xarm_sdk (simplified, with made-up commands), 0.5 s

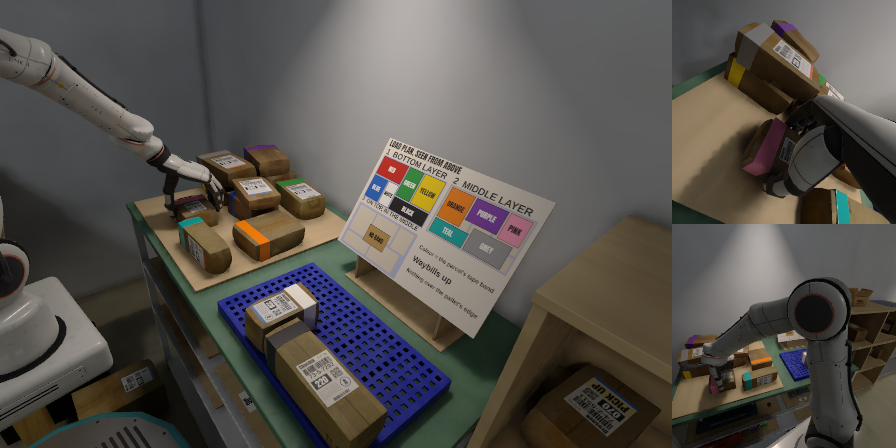R 569 222 58, -1 -1 -100, 99 -16 -1, 98, tips 21 6 177, 30 125 178, 5 126 178, -18 125 173, -39 125 155. Base. Camera 67 -735 625, 68 53 -51, 65 -76 8
arm.set_servo_cartesian([569.1, 221.6, 58.3, -179.4, 0.5, 80.6])
arm.set_gripper_position(612)
arm.move_thumb(21.5, 5.9, 176.9)
arm.move_index(29.8, 125.4, 178.1)
arm.move_middle(5.3, 125.5, 177.7)
arm.move_ring(-18.2, 124.9, 172.7)
arm.move_little(-39.1, 124.5, 155.1)
base.move(0.0, 0.0, 0.0)

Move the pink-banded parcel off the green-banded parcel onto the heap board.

arm.set_servo_cartesian([568.8, 221.2, 58.1, -179.5, 0.5, 80.6])
arm.set_gripper_position(710)
arm.move_thumb(20.9, -2.1, 176.9)
arm.move_index(29.8, 134.0, 178.0)
arm.move_middle(5.3, 134.1, 177.7)
arm.move_ring(-18.0, 134.8, 172.7)
arm.move_little(-39.0, 134.5, 152.4)
base.move(-0.3, -0.2, 0.0)
